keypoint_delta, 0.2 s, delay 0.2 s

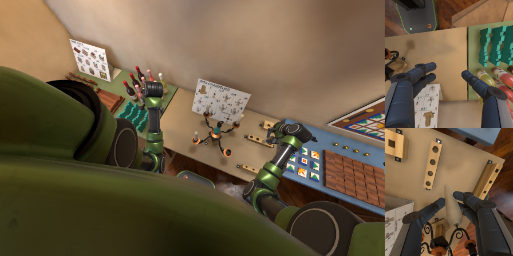R 496 782 286, 0 100 -6, 1 -6 -100, 12, tips 0 -14 145, 12 16 146, -12 15 147. L -230 681 435, 3 100 -3, -83 4 56, 48, tips 0 33 146, 12 -32 147, -12 -32 146. Base. Camera 1828, 0 91 42, 100 0 0

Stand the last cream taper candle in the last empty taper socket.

R389454468496499487507501512t500512495i500490496m500489496 L500500500496500503504500497t500500500i500500500m500499500 B500500500
